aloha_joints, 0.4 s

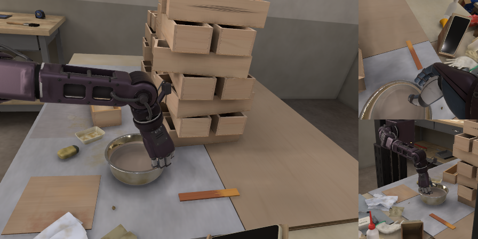R joints 99 35 -114 45 110 -65 68, 654 -273 119, -5 58 -81, 55 -67 -51, 31, tips 13 18 105, 18 61 106, 3 61 105, -10 62 102, -23 63 91. Torso joints 556. Camera 563 -776 512, 23 84 -50, 97 -21 10
[1.726, 0.612, -1.984, 0.777, 1.919, -1.141, 1.179, 0.38, 0.013, 0.018, 0.105, 0.018, 0.061, 0.106, 0.003, 0.061, 0.105, -0.010, 0.062, 0.102, -0.023, 0.063, 0.091, 0.556]

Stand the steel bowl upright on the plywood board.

[1.682, 0.545, -1.958, 0.620, 1.940, -1.162, 1.095, 0.38, 0.013, 0.018, 0.105, 0.018, 0.061, 0.106, 0.003, 0.061, 0.105, -0.010, 0.062, 0.102, -0.023, 0.064, 0.091, 0.556]
